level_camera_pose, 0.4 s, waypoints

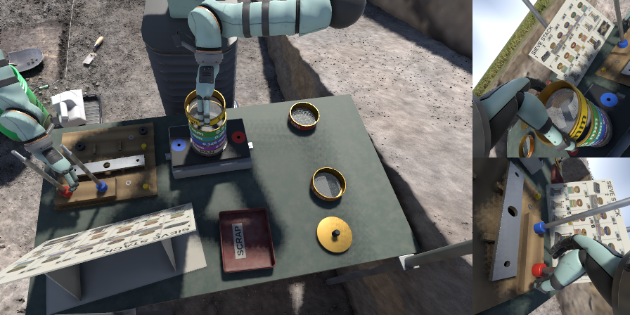R -456 791 326, -20 93 -29, 82 0 -57, 55, tips 13 6 104, 17 74 105, 4 73 105. L -55 615 469, 0 100 0, -1 0 100, 81, tips 12 17 99, 18 -96 100, 4 -96 101. Base. Camera 1587, 4 89 46, 100 -4 0
R386698331480593471582500443055t500500500i500500500m500500500 L486654367500600500499500600081t500500500i500500500m500500500 B500500500

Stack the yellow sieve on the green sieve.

Rm500499500 L487659368500600499499501600081t501487504i499510504m500506501
